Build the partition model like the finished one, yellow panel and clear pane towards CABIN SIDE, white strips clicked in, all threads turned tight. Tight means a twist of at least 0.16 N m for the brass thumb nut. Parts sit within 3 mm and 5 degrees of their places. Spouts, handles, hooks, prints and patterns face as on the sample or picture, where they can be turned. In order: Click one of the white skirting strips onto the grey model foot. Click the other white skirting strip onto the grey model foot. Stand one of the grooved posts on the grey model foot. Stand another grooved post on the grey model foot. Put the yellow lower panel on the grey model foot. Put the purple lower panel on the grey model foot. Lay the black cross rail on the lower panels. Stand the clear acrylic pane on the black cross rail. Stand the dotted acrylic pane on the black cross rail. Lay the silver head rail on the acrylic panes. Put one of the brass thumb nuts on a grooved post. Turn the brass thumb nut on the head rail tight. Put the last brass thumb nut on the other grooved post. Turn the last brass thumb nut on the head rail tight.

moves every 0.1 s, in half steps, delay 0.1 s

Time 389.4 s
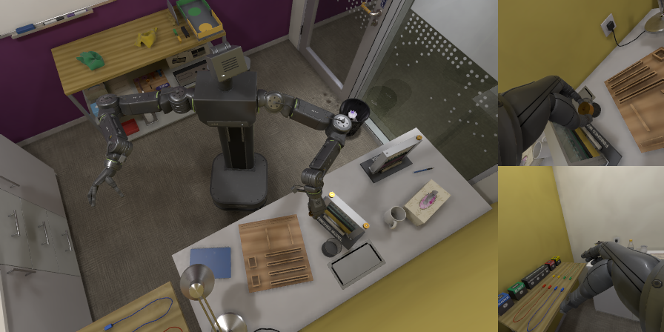C564 R365749337524553419414473457081t513490603i518589604m503590605r489590602l476588586e342755448 L563808339499600501465499594012t513477605i512443605m505463556r492465549l482466545e594771425

B492518508
B488528512
B485537516
B481545520
B478551522
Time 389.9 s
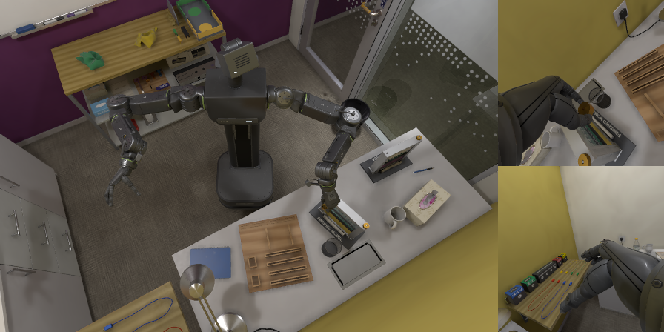C564 R384749338528553420416474453081t513490603i518589604m503590605r489590602l476588586e354755447 L582808348500600501461499592012t513477605i512443605m505463556r492465550l482466545e608771434

B475555524
B473559526
B472562528
B472563528
B472562528
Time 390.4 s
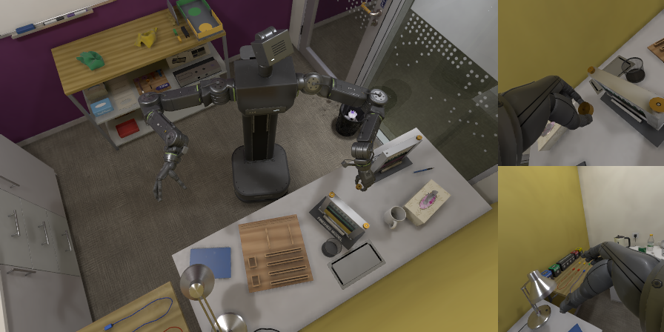C564 R429749343535553423420474446081t513490603i518589604m503590605r489590602l476588586e388755450 L625808372499600501453499588012t513477605i512443605m505463556r492465550l482466545e641771460

B473560527
B475556525
B478551523
B481544520
B484537517
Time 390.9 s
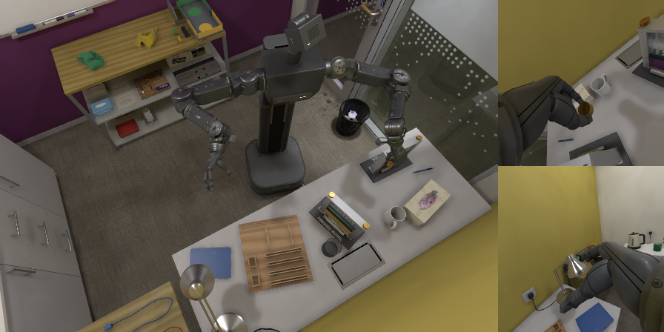C564 R473748353542553426426473438081t513490603i518589604m503590605r489590602l476588586e422755454 L665808400499600501445499583012t513477605i512443605m505463556r492465550l482466545e673771489

B487529513
B491520509
B496510504
hold
hold
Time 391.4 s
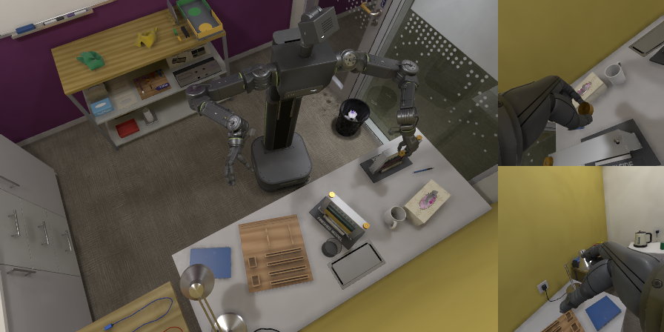C564 R489748357545553428428473436081t513490603i518589604m503590605r489590602l476588586e437755458 L679808412499600501442499581012t513477605i512443605m505463556r492465550l482466545e686771503

hold
hold
hold
hold
hold
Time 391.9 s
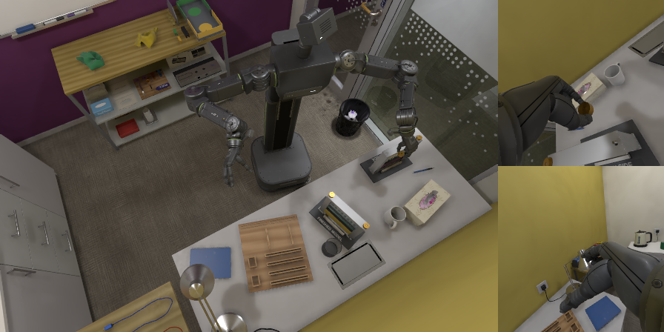C564 R488749357545553428428473436081t513490603i518589604m503590605r489590602l476588586e437755458 L679808411499600501442499581012t513477605i512443605m505463556r492465550l482466545e686771503

hold
hold
hold
hold
L498498506
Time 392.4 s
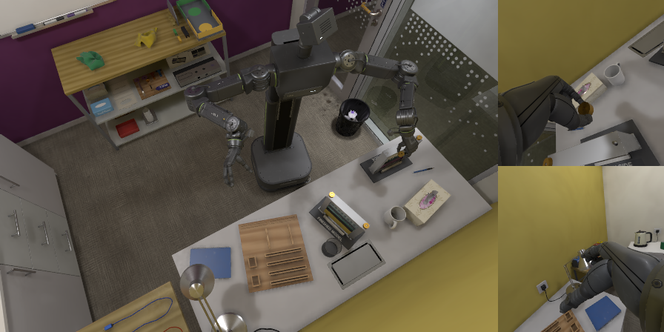C564 R488749357545553428428473436081t513490603i518589604m503590605r489590602l476588586e437755458 L678808411499600501442499581012t513477605i512443605m505463556r492465550l482466545e686771503

L491498521500496500500
L480502538499492502500
L470518556497488500500
L467536563497486500500
L474550551
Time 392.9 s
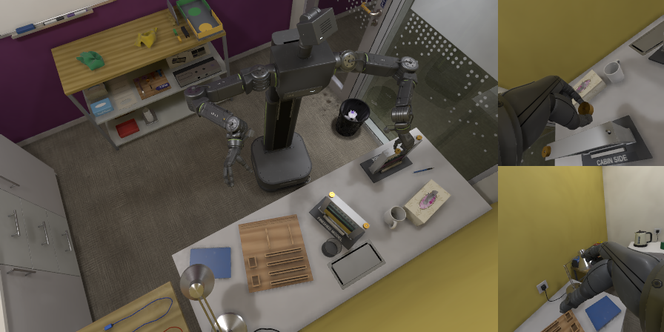C564 R488749357545553428428473436081t513490603i518589604m503590605r489590602l476588586e437755458 L675810417499600500438500579012t513477605i512443605m505463556r492465550l482466545e687769507

L486550530500494500500
L494538511
L499520504502498501500
hold
hold
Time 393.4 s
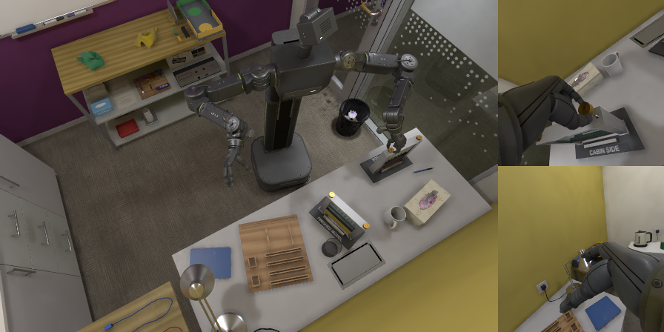C564 R488749356545553428428473436081t513490603i518589604m503590605r489590602l476588586e437755457 L673818421499600500435499576012t513477605i512443605m505463556r492465550l482466545e687769510

hold
hold
Ll501501500
hold
hold
Ll500501501
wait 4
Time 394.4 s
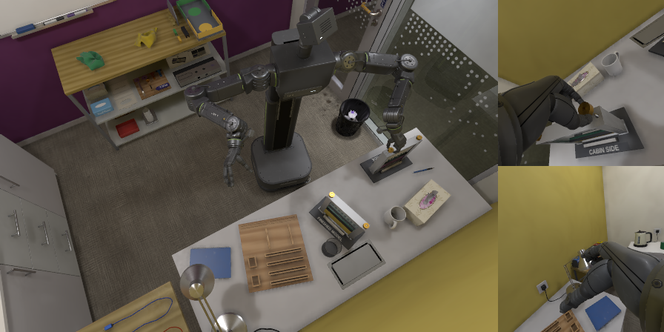C564 R488749357545553428428473436081t513490603i518589604m503590605r489590602l476588586e437755458 L673818422499600500435499576012t513477605i512443605m505463556r492465550l482468546e687769510

hold
L497508503498500499500
L496518505
L496526505497500497500
L496526505
L499522504
L499516504
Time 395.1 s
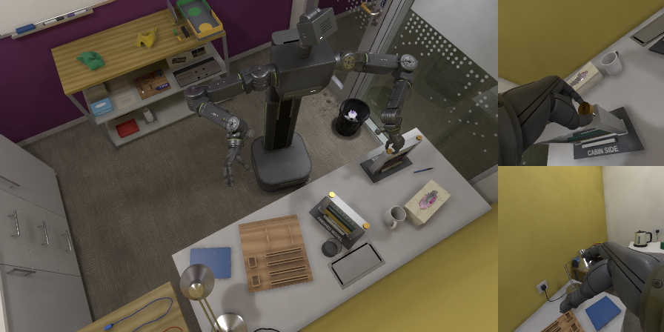C564 R488749357545553428428473436081t513490603i518589604m503590605r489590602l476588586e437755458 L672822422500600499435501576012t513477605i512443605m505463556r492465550l482468546e687770511

L500512503
L499508502
hold
L499502502
hold
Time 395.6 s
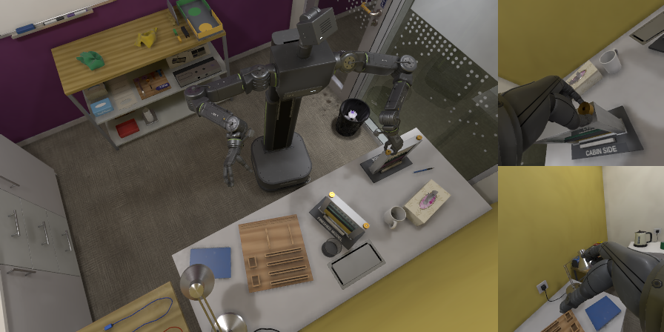C564 R488749357545553428428473436081t513490603i518589604m503590605r489590602l476588586e437755458 L672824422500600499435501576012t513477605i512443605m505463556r492465550l482468546e686771511

hold
hold
L502498501
L503500500503500500500
L504500501503504500500
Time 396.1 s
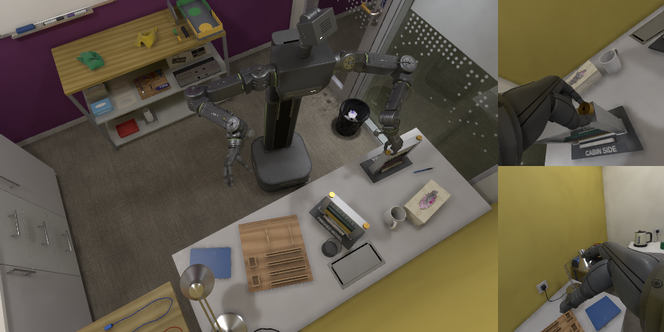C564 R488749357545553428428473436081t513490603i518589604m503590605r489590602l476588586e437755458 L672825422500600499435501576012t513477605i512443605m505463556r492465550l482468546e686771511

L504502501503508500500
L503502503500518500500
L502504501500530500500
L500504503500558500500
L500502503500582500500
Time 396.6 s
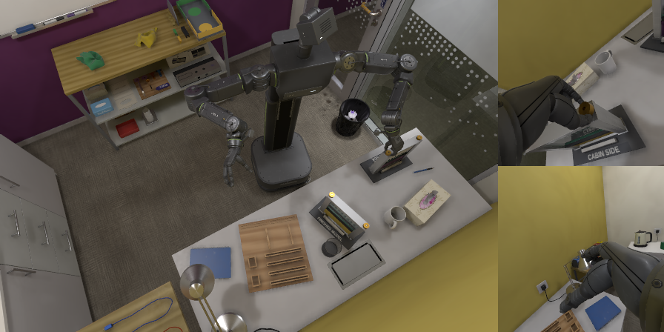C564 R488749357545553428428473436081t513490603i518589604m503590605r489590602l476588586e437755458 L673825422500600500445500583012t513477605i512443605m505463556r492465550l482468546e687770512

L500502503500600500500
L502500501499608502500
L504500501499610502500
L503498500497610500500
L503498500496610502500
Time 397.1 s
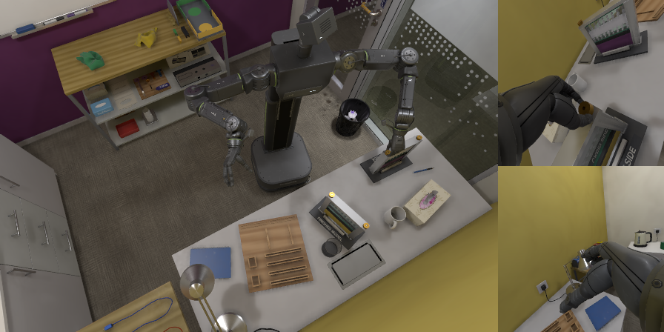C564 R488749357545553428428473436081t513490603i518589604m503590605r489590602l476588586e437755457 L673826422500600502514498599012t514477605i512443605m505463556r492465550l482468546e687764516

L501498498496612502500
L498498499497612503500
L497500500497608503500
L496498502499578502500
hold
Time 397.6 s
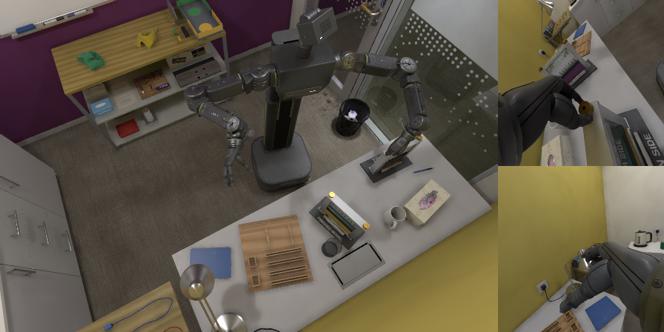C564 R488749357545553428428473436081t513490603i518589604m503590605r489590602l476588586e437755457 L673826422500600500579500561012t514477605i512443605m505463556r492465550l482468546e686772508

L497498503
hold
hold
hold
L499500502500496500500t500497500i501503500
L499498502500492500500t499500500i500501500
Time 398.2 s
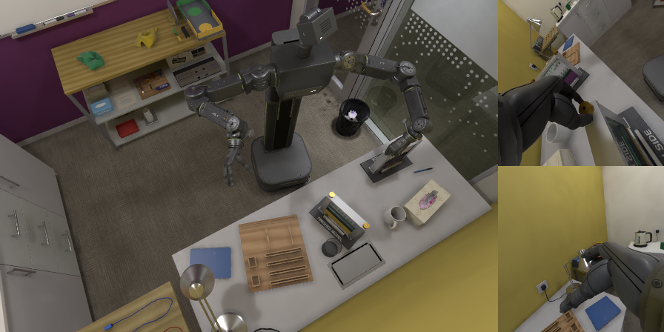C564 R488749357545553428428473436081t513490603i518589604m503590605r489590602l476588586e437755458 L673826422500600500586500551012t514477605i512443605m505463556r492465550l482468546e685774504

L499498502500482500500t500501500i500499500
L500500503500468500500t500502500i500498500
L500500503500434500500t500502500i500497500
L500500503500400500500t500503500i500497500
L499498504500380500500t500504500m500500503r500501502l500500501
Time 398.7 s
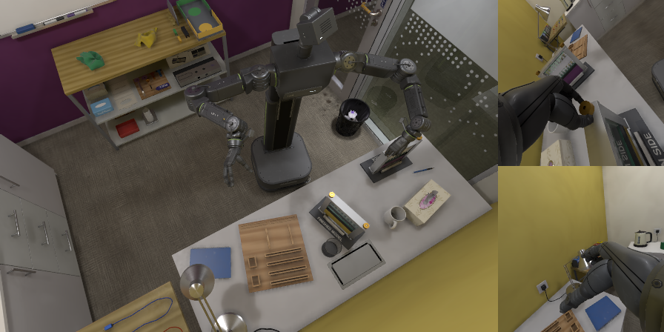C564 R488749357545553428428473436081t513490603i518589604m503590605r489590602l476588586e437755458 L673826422501600500575499566015t514479605i512440606m505463556r492465550l482468546e686772508

L497496503499374502500t499503500m500500505r500501504
L495496503496376502500m500500505l500499503
L494496501496376502500r500500503
L497496497494372501500m500500502l500500502
L501496496496366499500r500500502l500500502e498542462
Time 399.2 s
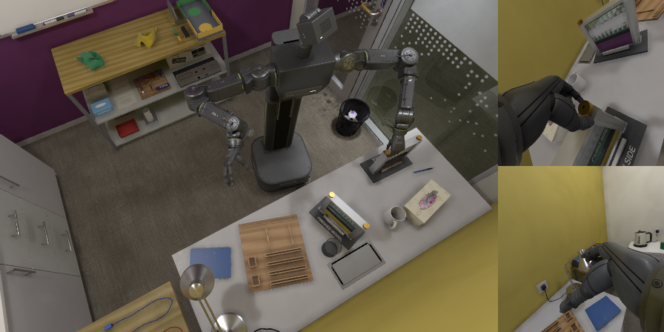C564 R488749357545553428428473436081t513490603i518589604m503590605r489590602l476588586e437755457 L672826423500600502497498600020t513483605i512438606m505463561r492466554l482467548e687764516

L503494497494388498500
L503494500497430497500
hold
hold
hold
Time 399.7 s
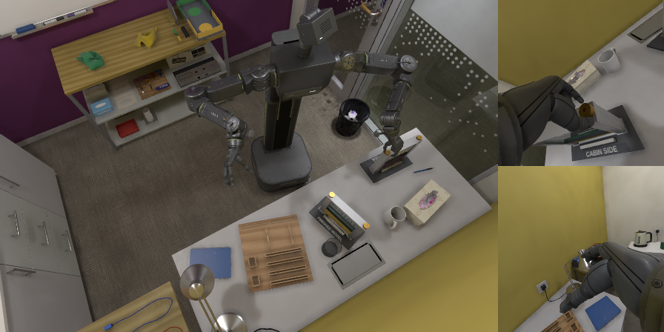C564 R488749356545553428428473436081t513490603i518589604m503590605r489590602l476588586e437755457 L673826422500600500436500576020t513483605i512438606m506463562r492466556l482467550e686771510

hold
Lt500495500i500505500
Lt500493499i501507499
L500500500500504500500t502478494i503521494m500500498r500500498l500500498
L500500503500510500500t500494499i501506499m499500500r499500500l501500500
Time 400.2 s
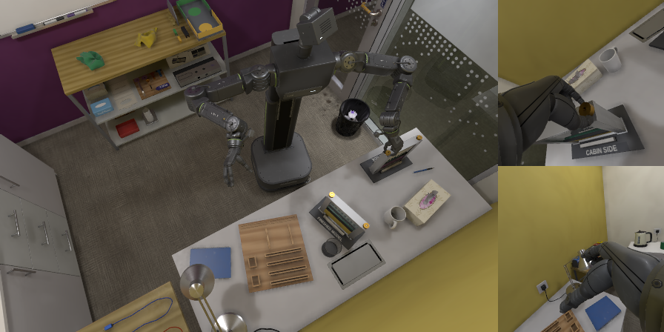C564 R488749357545553428428473436081t513490603i518589604m503590605r489590602l476588586e437755457 L673826422500600500435500576013t513478605i513443605m506463562r492466556l482467550e686771510

L500500503500522500500t501485495i502515495m500500499r500500498l500500499
L500500503500536500500t502475490i504525489m500500497r500500498l500500498
L499500502500562500500t502474490i504526489m500500497l501500498
L500500503500584500500i504525490m500500497r500500498l501499498
L500500503500600500500t501478492i504522492m500500497r500500498l501499498
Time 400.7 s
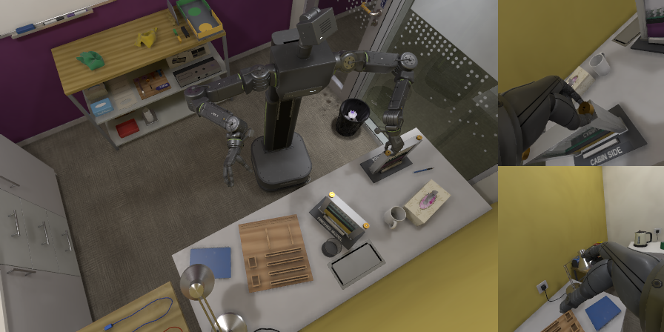C564 R488749357545553428428473436081t513490603i518589604m503590605r489590602l476588586e437755457 L672826422500600501457499590010t513476604i513445605m505463559r492466553l483467548e687768513

L502500501499606502500t501481494i502518494r500500498
L503498500499608502500t501485495i500515495m500500497r500500498l500500498
L503498500496608502500t502488497i500512497r500500498l500500498
L503498500496608502500t501492498i501509498m500500498r500500498
L500498500497608503500t500494499i501506499m500499498r500499498l500499498
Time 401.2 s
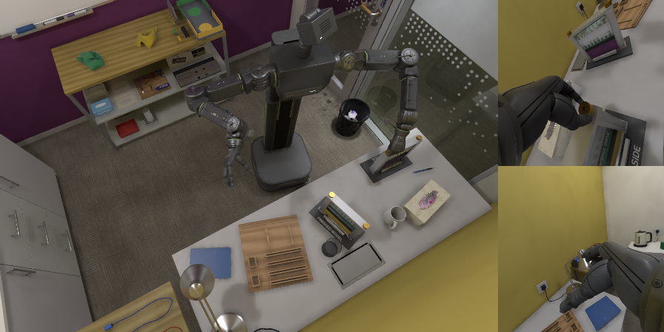C564 R488749357545553428428473436081t513490603i518589604m503590605r489590602l476588586e437755457 L673826422501600501531498595011t514477604i512445605m505463555r492466550l482466545e687764515

L500498500499610502500t499496499i501505499m500499500l500499499
L497500500499604502500t499497499i501504499m500500501r499499500l500500501
L497498500499576502500t499498499i501503499m500500503r500500502
Lm500500503l500501502
L497498503t499493498i501508498
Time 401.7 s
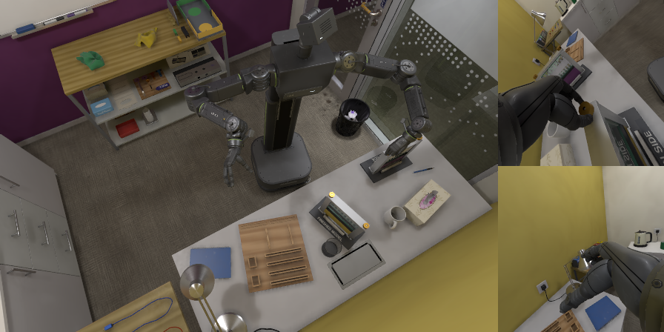C564 R488749356545553428428473436081t513490603i518589604m503590605r489590602l476588586e437755457 L673826421500600500584500554012t514478604i513444605m505463555r492465550l482466545e686773506

Lt500486496i502514496
Lt501478493i504522492m500500499r500500499l500499499
Lt501474490i504526489m500500498r499499498
L500498503500498500500t501487496i501513496m500500499r500500499
L500498503500494500500t502501500i497501499m500500501r500500501l500501501
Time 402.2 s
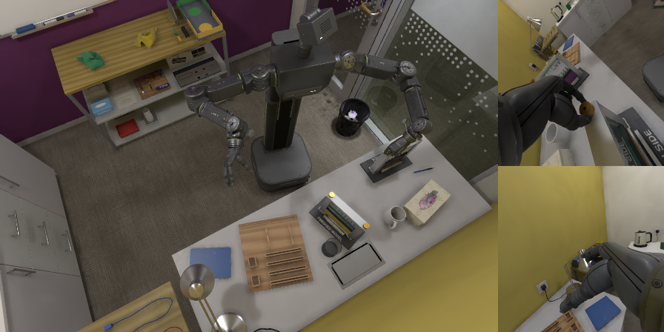C564 R488749357545553428428473436081t513490603i518589604m503590605r489590602l476588586e437755458 L673826422500600500586500552010t511476604i517445605m505463555r492465549l482466545e686774504

L500498503500488500500t503502500i498498500l500501501
L500498503500478500500t502502500i498498500
L500500503500452500500t501502500i499498500
L500500503500416500500t501503500i499498500
L500500503500388500500t500502500i499498500
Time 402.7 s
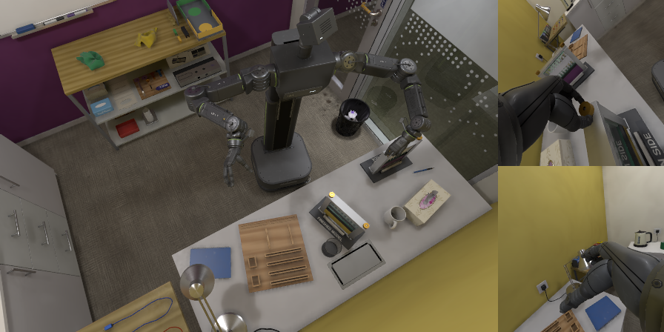C564 R488749357545553428428473436081t513490603i518589604m503590605r489590602l476588586e437755458 L673826422500600500575500567015t513479604i514442605m505463557r492465550l482467545e686772507

L499498504500376500500
L497496503497374500500
L494496501497372500500t500501500i500499500m500500502r500500502l500500501
L496496499494370501500
L500496497496364499500
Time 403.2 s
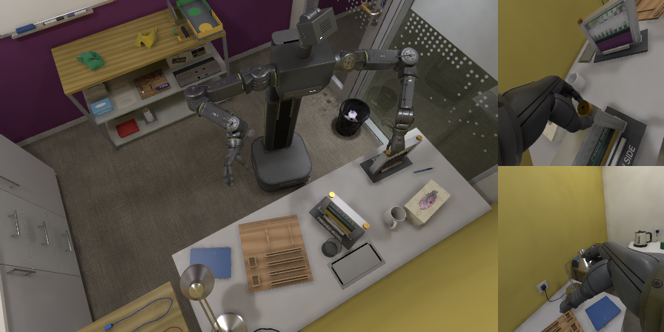C564 R488749357545553428428473436081t513490603i518589604m503590605r489590602l476588586e437755457 L673826422500600503496497600018t513481604i513440605m505463558r492465551l482467546e687764516

L501494498494374498500r500501501l501500501e495544455
L501494498494412498500m500501502l501501502
Lt499501500m500501503r500500502
L502498501r500500502
Li500499500m500500502l500500501
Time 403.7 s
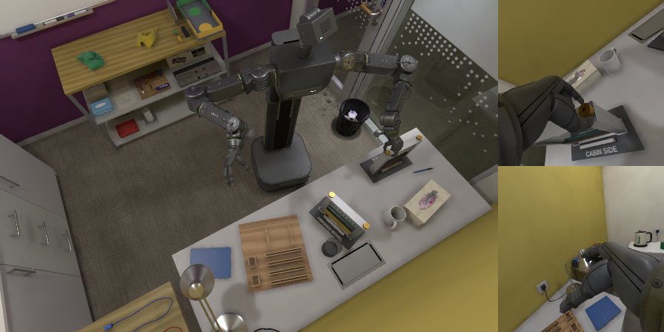C564 R488749356545553428428473436081t513490603i518589604m503590605r489590602l476588586e437755457 L673826422500600499435500576018t513482604i513439605m505464561r492466554l482467548e686770510

Lt500501501r500500501l500500501
Lr500500501l500500501
Ll500500501
Lt500496500i500504500
Lt500494500i500505500
L500498503502500501500i500505500
L500498503502504501500t501492498i501507498
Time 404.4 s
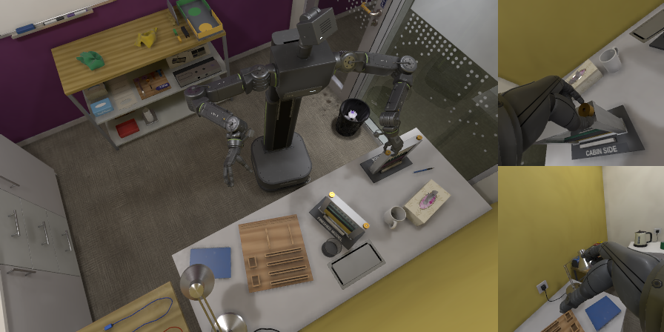C564 R488749357545553428428473436081t513490603i518589604m503590605r489590602l476588586e437755458 L673826422500600500435500576016t513480605i513441605m505464562r492466555l482468550e686771510

L500500503500512500500t502480493i503519493m500500498r500500498l500499498
L500500503500524500500t503473490i504525490m500500497l501500498
L500498503500542500500t503471488i504527488r500500497l501500498
L500498503500568500500t503470486i505529486m500500497l501500498
L500498503500588500500t502472487i505526488r500500498
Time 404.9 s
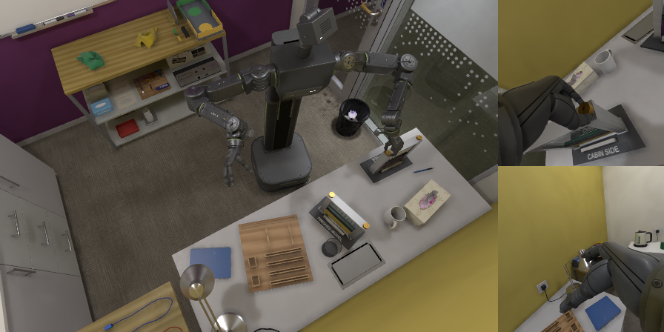C564 R488749357545553428428473436081t513490603i518589604m503590605r489590602l476588586e437755458 L673826422500600500444499583010t514476604i513445604m506464559r492466553l483467548e687769512

L500498503500602500500t501476490i503523491m500500497r500500498l500500498
L502498501499606502500t501479492i503520492r500500498l500500498
L503498500499608502500t501482493i498518493m500500497r500500498
L503498500496606502500t508477490i494523489r500500498l500499498
L501496498496608502500t509475490r500500498
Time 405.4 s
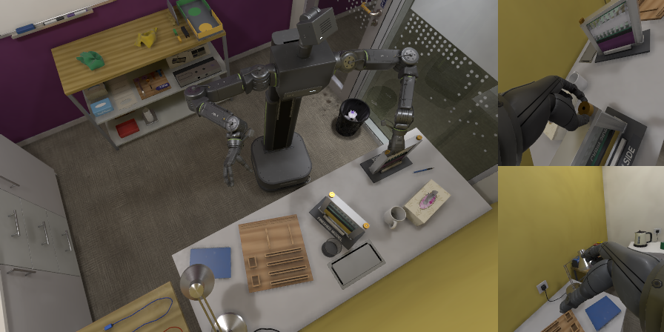C564 R488749357545553428428473436081t513490603i518589604m503590605r489590602l476588586e437755457 L673826422500600502503498600008t508475603i520445605m506464556r492466550l482467545e687764516

L500498500497608503500t507477492i503521492m500499498
L500498500499610502500t502480493i503518494r499499499l500499499
L499498502499600502500t499484495i503515495
L497496500499568502500t497487496i502513496r500499499
L497498503499536502500t496489497i502511497r500499499
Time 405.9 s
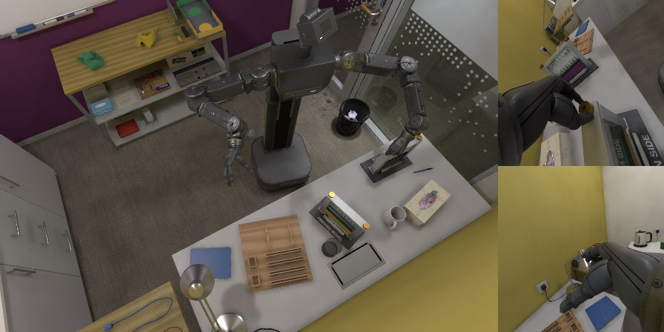C564 R488749357545553428428473436081t513490603i518589604m503590605r489590602l476588586e437755457 L673826422500600501577499564010t517476604i513444605m506463553r491465548l482465543e686771507

hold
L499498504t498487496i502513496r500499499
Lt499486496i502515496
Lt500485496
L500498500500496500500t500493498i501507498
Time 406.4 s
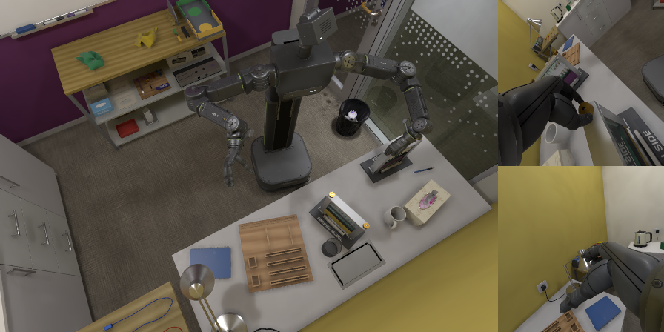C564 R488749357545553428428473436081t513490603i518589604m503590605r489590602l476588586e437755458 L673826422500600500586500551010t514476604i512444605m506463553r492464547l482465543e686774504

L499498502500492500500t500501500i501500500
L500498503500484500500t500501500i500499500
L500498503501474498500t500502500i500498500
L500500503501446498500t500502500i500498500
L500500503501410498500t500503500i500497500
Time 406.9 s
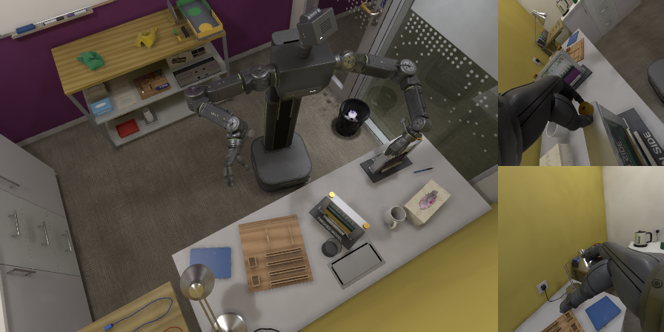C564 R488749357545553428428473436081t513490603i518589604m503590605r489590602l476588586e437755458 L673826422500600501580500560014t514478604i513442605m506463553r492464547l482465543e686773506

L500500503500384500500t500502500
L499498504498374499500t500502500m500500501r500501501
L495496503497374500500t499502500m500501505r500501504l500502502
L493496502497372500500m500500505r500501503l500501504
L496496499496368499500m500500505r500501505l500501503
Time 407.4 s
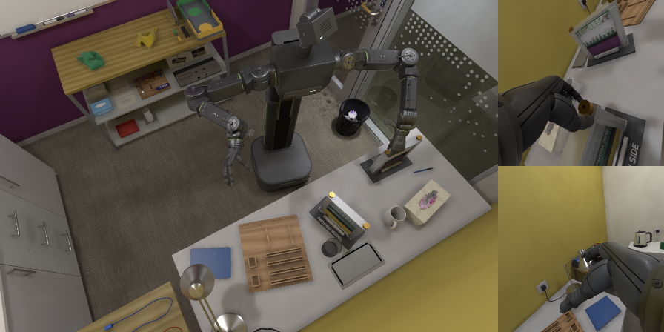C564 R488749357545553428428473436081t513490603i518589604m503590605r489590602l476588586e437755458 L673826423500600503510497599018t514482604i513439605m506463556r492465549l482466544e687764516

L500494497494364498500m500500505
L503494497493382496500r500501504l500500501e494546454
L504494498494422498500r500500502l500500501
Lm500500501r500500502l500500501
Ll500500501
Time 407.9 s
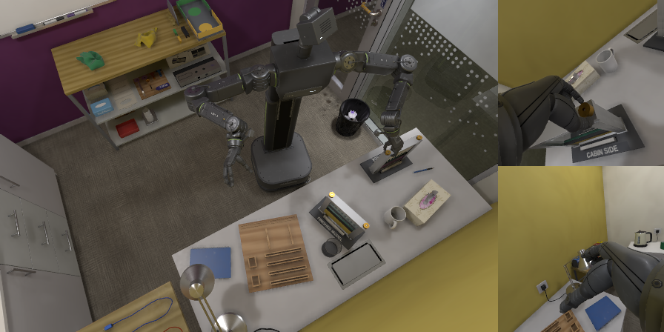C564 R488749356545553428428473436081t513490603i518589604m503590605r489590602l476588586e437755457 L673826422500600500437500578019t513482604i513439605m506463561r492466554l482467547e687770511

Ll500500501
Ll501500503
Lt500499500i500502500m500500501
Lt500496500i500505500
hold
L497500503500502500500t500496500i500504500
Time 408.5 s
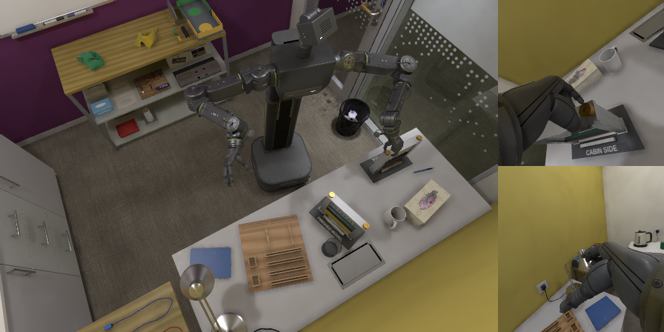C564 R488749357545553428428473436081t513490603i518589604m503590605r489590602l476588586e437755458 L673826422500600500435500576017t513481604i513441605m506464562r492466555l482467550e686771510

L497498503500508500500t500492498i501508498m500500499l500500499
L500498503500520500500t502477492i504523491m500500498r500500498l500500498
L500498503500536500500t504465483i506534482m500500497
L500498503500560500500t503468485i505531483m500500497r500500497l500500498
L500498503500582500500t503468485i504532483m500500497l500500498
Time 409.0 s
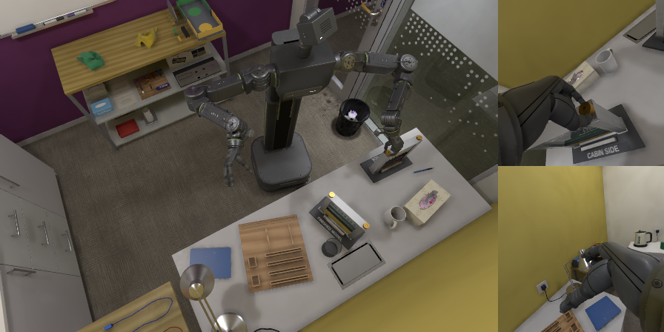C564 R488749357545553428428473436081t513490603i518589604m503590605r489590602l476588586e437755458 L673826422500600500440500580010t513477604i515445605m506464561r492466554l482467549e687769511

L500498503500598500500t503471487i504529486m500500497r500500498
L500498503499606502500t502476491i503524490r500500498l501500498
L502498501499608502500t501481494i502519493m500500497r500500498
L503498500497608500500t501486496i500514495r500500498l500500498
L501498498497608500500t501489497i499512497m500500498r500500498l500500498
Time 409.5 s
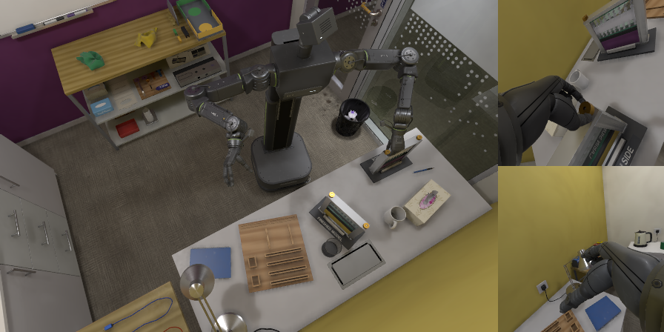C564 R488749357545553428428473436081t513490603i518589604m503590605r489590602l476588586e437755458 L672826422500600502506498600010t513476604i515445605m506463556r492466551l483467546e687764516

L501498498497608503500t500492498i501508498m500500498r499499498
L500498500499610504500m500499498l500499499
L499498502499606504500t499493498i501508498l500499499
L497498500499578502500t499491498i502510497r500499499
L497498503499544502500t499488497i502514496l500499499
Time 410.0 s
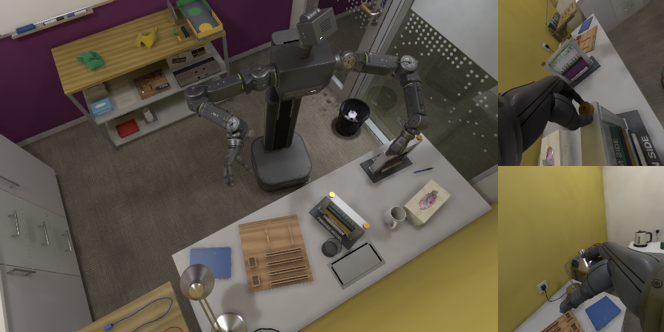C564 R488749357545553428428473436081t513490603i518589604m503590605r489590602l476588586e437755457 L673826422500600501574499567011t514477604i512444605m506463553r491466548l482466544e686771508

L497498503t500485496i503516495r500499499
Lt500484495i503517494r500499499
hold
Lt499485496i502516495
Lt499492498i501509498
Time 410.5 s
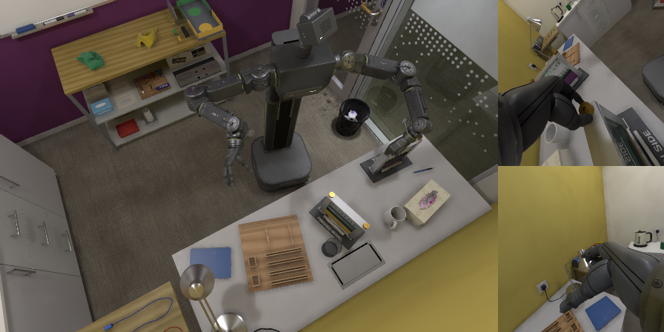C564 R488749357545553428428473436081t513490603i518589604m503590605r489590602l476588586e437755458 L673826422500600501586500552011t514477604i513445605m506462553r492464547l482465543e686774504

L502498501498494499500t500499500i500501500
L500498503498488499500t500501500i500499500
L500498503500478500500t500502500i500499500
L500500503500456500500t500502500i500499500
L502500501501420498500t501503500i501498500
L500500503501390498500i501498500
